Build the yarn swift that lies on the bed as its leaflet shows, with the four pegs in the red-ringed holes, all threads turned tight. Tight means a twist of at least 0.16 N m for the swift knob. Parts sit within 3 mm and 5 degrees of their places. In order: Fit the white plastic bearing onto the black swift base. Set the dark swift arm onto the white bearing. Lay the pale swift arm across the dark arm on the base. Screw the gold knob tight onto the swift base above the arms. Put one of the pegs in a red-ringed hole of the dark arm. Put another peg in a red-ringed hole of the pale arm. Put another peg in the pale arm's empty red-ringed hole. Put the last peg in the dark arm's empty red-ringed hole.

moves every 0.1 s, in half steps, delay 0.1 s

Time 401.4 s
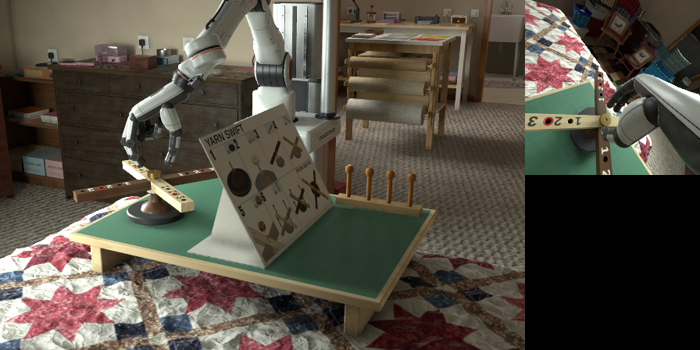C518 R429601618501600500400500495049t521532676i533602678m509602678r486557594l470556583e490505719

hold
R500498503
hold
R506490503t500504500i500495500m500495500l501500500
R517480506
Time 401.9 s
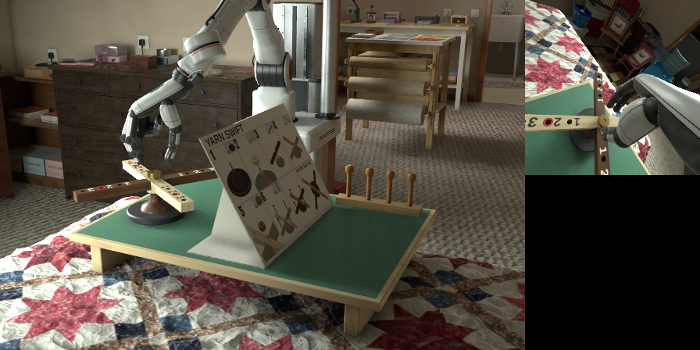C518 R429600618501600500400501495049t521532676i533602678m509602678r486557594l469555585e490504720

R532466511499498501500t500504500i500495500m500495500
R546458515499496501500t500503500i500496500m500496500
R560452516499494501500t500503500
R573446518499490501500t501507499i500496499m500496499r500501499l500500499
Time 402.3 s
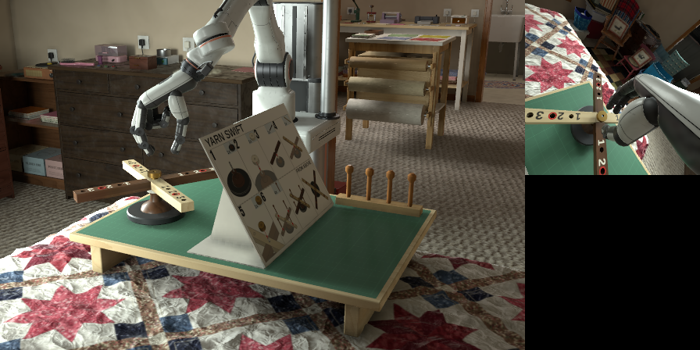C518 R436593620500600499400500494039t521536676i533596678m509596678r486557594l470555584e493500724

R578440518497484503500t500501500i500499500m500499500r500501500l500500501
R583436517494480503500t500503499i500497499m500498499l501500500
R584436515493476504500t501510498i499494499m500494499r500500497l500501497
R584438515493474504500t500499500i500501500m500501500r500499500l501500500
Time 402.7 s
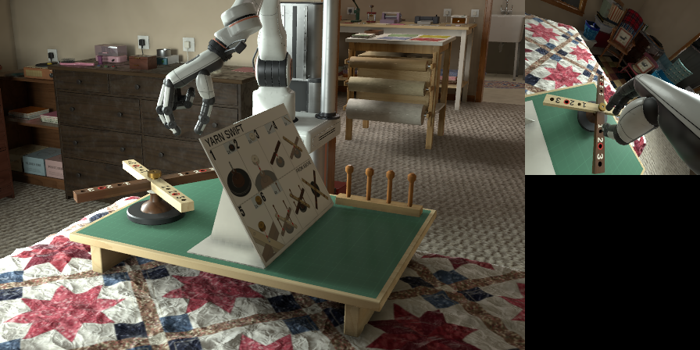C518 R452581623497600495402497483032t521540676i533593678m509594677r486558593l470555585e500491736

R584442513493474504500t500496501m500502501l500500501
R586446511493476504500t499493502r500500502
R590448510491474502500
R593454510491474502500
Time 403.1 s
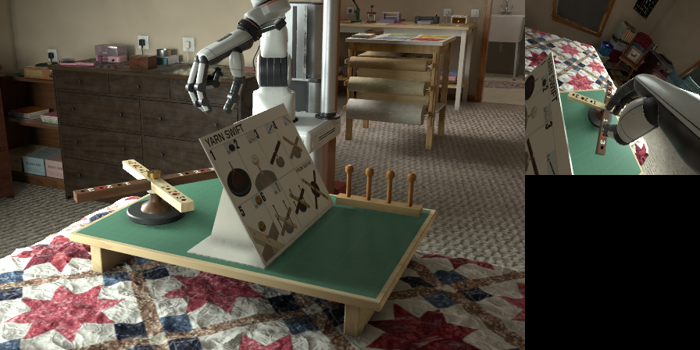C518 R471568625494599488407491465033t521539676i533593678m509594678r486557593l470556585e506484750

R594466512493474501500
R599478510493474501500
R599488510493474501500
R600500512493472501500
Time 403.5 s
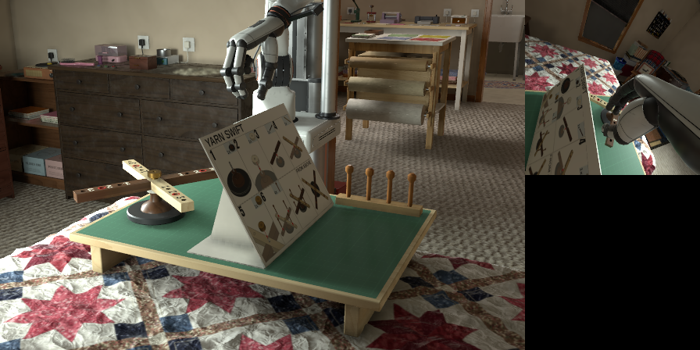C518 R492561626494598481416485448034t521539677i533594678m509594678r486557594l470556585e509481761

R597512515493472501500
R597524517494474500500
R593532519494474500500
R593540519493472498500
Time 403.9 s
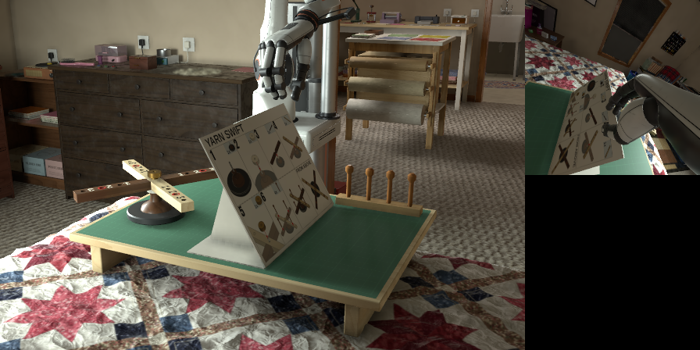C518 R514563628496597475429480433034t521539677i533594678m509594678r486557594l470556585e510480767

R591544520494472497500
R587548521494474497500
R583552520494474497500
R581558518494474497500
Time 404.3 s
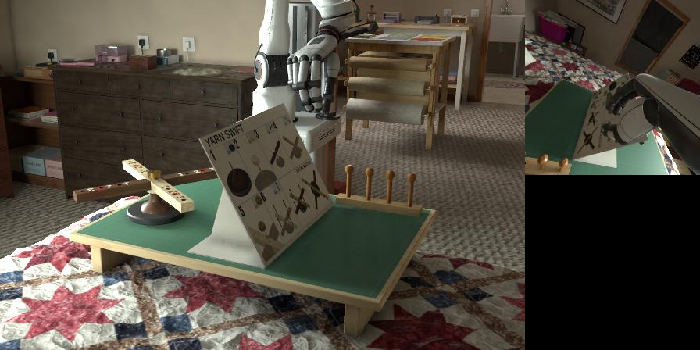C518 R535572632501595470443476421034t521539677i533594678m509594678r486557594l470556585e511480768

R578562518494476497500
R574564516496480496500
R567566512499486496500
R561568507500490497500
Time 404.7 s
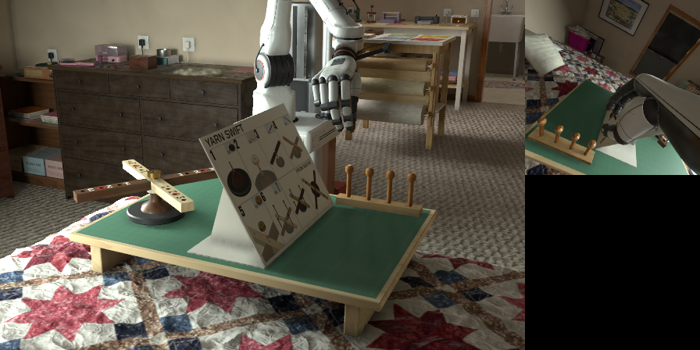C518 R553586636508594467458473413034t521539677i533594678m509594678r486557594l470556585e515481765

R545564502499494499500
R531556499
R517544495
R507532493
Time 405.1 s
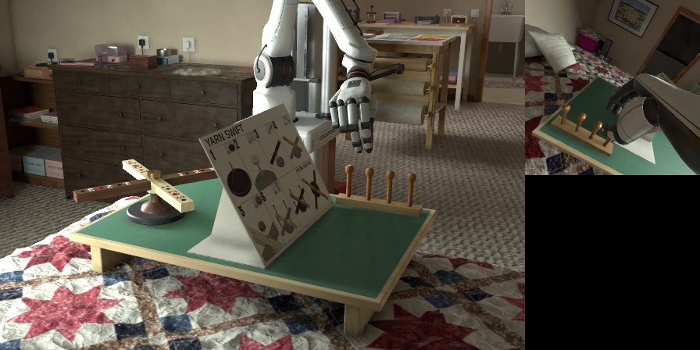C518 R564600636510594467462473412034t521539677i533594678m509594678r486557594l470556585e522484756

R503518494
hold
hold
hold
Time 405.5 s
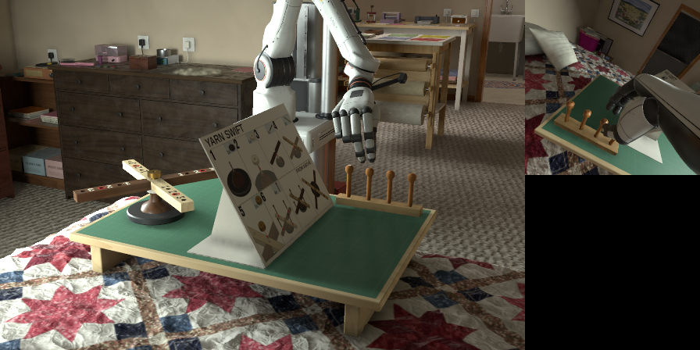C518 R565604635510594467462473412034t521539677i533594678m509594678r486557594l470556585e525485752

hold
R499500501
hold
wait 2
R499508501
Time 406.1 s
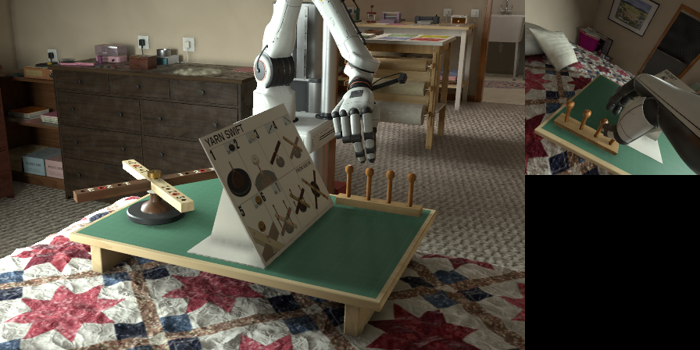C518 R565605635510594467462473412034t521539677i533594678m509594678r486557594l470556585e525485752

R499520499
R500528497500500497500
R500530494
R500526494
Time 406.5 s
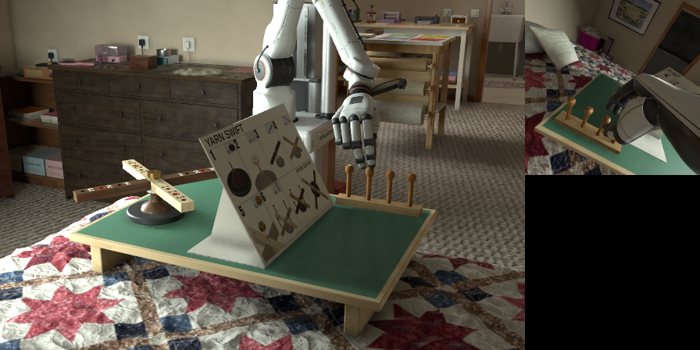C518 R566610634511594468461474411034t521539677i533594678m509594678r486557594l470556585e526487750

R502516496
R499506499
R499500501
hold
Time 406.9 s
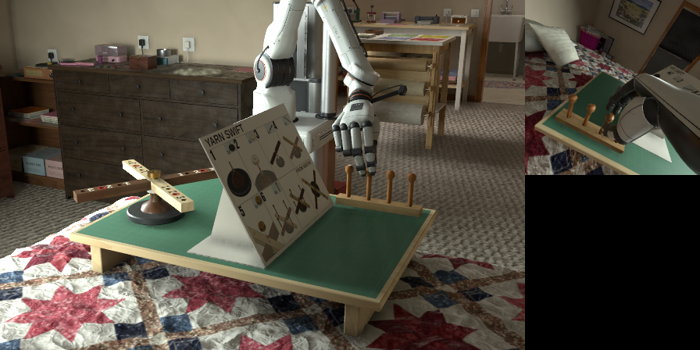C518 R566613633511594467461474411034t521539677i533594678m509594678r486557594l470556585e528488746

hold
Rt500505500i500499500m500497500
Rt500510500i500493500m500492500
Rt500514500i500489500m500488500
Ri500489500m500488500
Rt500505500i500496500m500495500
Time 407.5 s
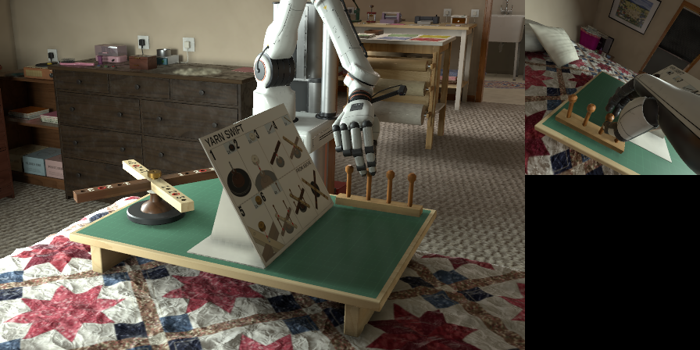C518 R566613633511594467461474411018t521547677i534588678m509587678r486557594l470556585e528488746

Rt500505498i499500499m500499498l500500499
Rt501513495i499497498m500496497r500501496l500500497
Rt502520492i498493497m499492495r500500496l501500496
Ri499491497m499491496r500500496l501501496
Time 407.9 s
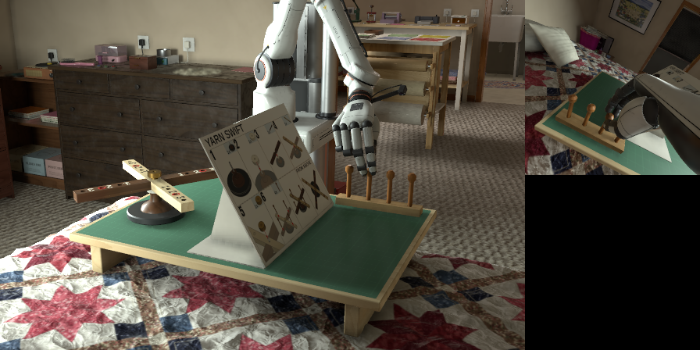C518 R566613633511594468461474411014t522550677i534586678m509585678r486557593l470556584e528488746

Rt501518494i498490497m499490496r500500496l501501496
Ri498489497r499500496
Rr499501496l501501497
Rr500501496l500501497
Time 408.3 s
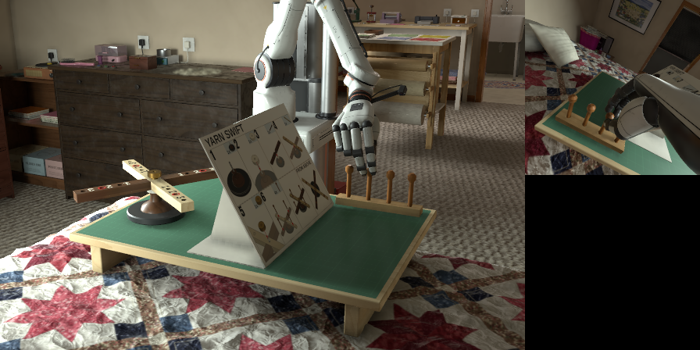C518 R566613633511594467461474411012t522551676i534586678m508583677r486557587l470557579e528488746

R499496501
R499484501m500492497r500501496l500501497
R499466501
R494448500r499501497l500501497
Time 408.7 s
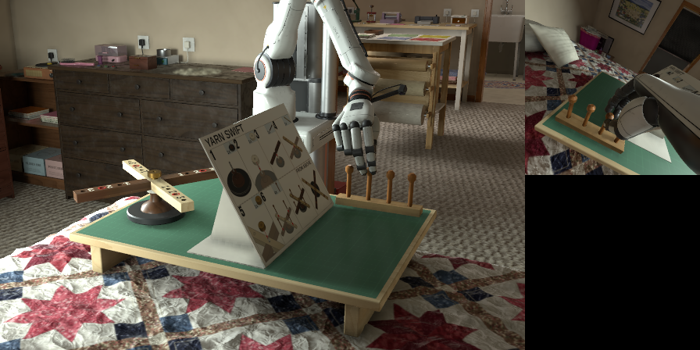C518 R566612633511594467461474412012t522551676i534586678m508583677r486558583l470558575e528488747

R486438496
R471426489r499502498
R457418482500502500500
R444414477500506500500
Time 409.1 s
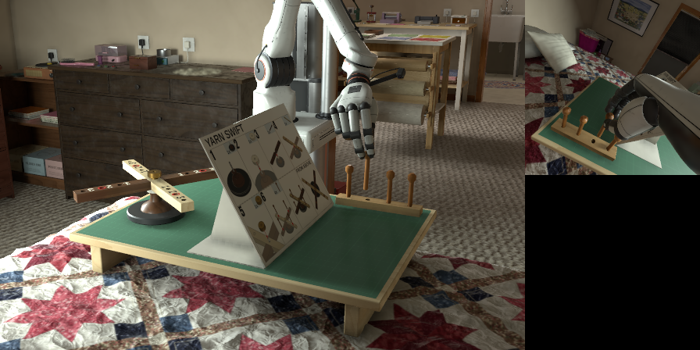C518 R563599632511594467461474412012t522551676i534586678m508583678r486559580l469559573e522484754

R439416477500508500500
R436418477500510500500
R432418475499512501500
R428422477500514503500
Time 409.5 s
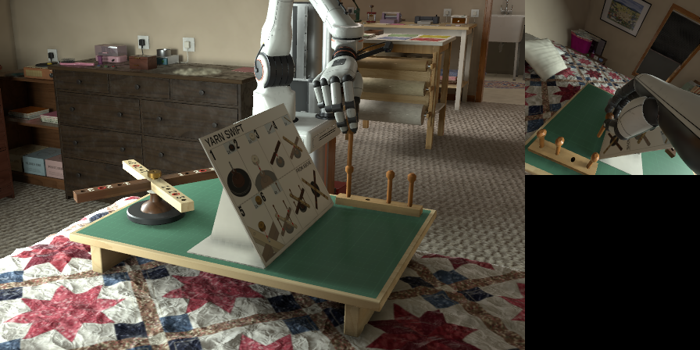C518 R550581626510594467456474414012t522551676i534586678m508583678r485560580l469559572e515481761

R428424477499516501500
R426426478499516501500
R423430481499516501500
R420432481499516501500
